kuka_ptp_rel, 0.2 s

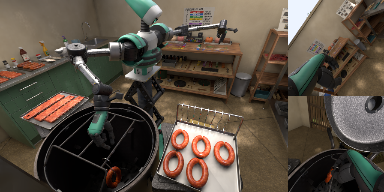R joints 78 132 -91 113 57 -50 94, 222 -698 1090, 36 0 -93, 2 -100 1, 2, tips 15 34 124, 16 59 125, 6 43 73, -10 40 66, -21 39 59. L joints 84 73 -72 85 32 -108 77, 451 608 1192, -16 28 -95, -14 -95 -26, 31, tips 15 -24 125, 23 -70 126, 6 -70 125, -10 -40 66, -21 -39 60. Torso joints 377. Base. Camera 552 -934 1566, -44 70 -56, 86 50 -6

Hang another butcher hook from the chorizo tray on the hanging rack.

R: PTP_REL {A1 -0.80, A2 -2.22, A3 2.96, A4 1.57, A5 3.56, A6 1.29, A7 -6.30}
R: GRIP(5.4)
R: SET_thumb({thumb_x 0.0, thumb_y -4.2, thumb_z 1.6})
R: SET_index({index_x 0.3, index_y 4.9, index_z 1.7})
R: SET_middle({middle_x 0.8, middle_y 0.0, middle_z 1.3})
R: SET_ring({ring_x 0.0, ring_y 0.0, ring_z 1.5})
R: SET_little({little_x 0.1, little_y 0.3, little_z 1.3})
L: PTP_REL {A1 -0.01, A2 0.05, A3 0.01, A4 0.04, A5 0.02, A6 0.01, A7 0.01}
L: GRIP(30.8)
